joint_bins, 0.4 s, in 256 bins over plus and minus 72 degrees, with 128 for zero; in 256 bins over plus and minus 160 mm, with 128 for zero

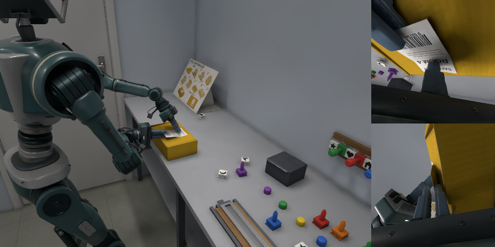R joints 23 7 -74 78 -59 -84 9, 494 -42 853, 95 -30 -13, -12 4 -99, 9. L joints 61 9 -81 59 74 -47 -7, 574 -58 850, 24 -50 -83, 80 59 -12, 0. Torso joints 458. Base. Camera -187 -926 1456, 61 65 -44, 73 -68 0

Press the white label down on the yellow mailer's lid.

121 133 125 144 123 120 123 22 129 129 128 131 127 127 130 0 128 128 128 128
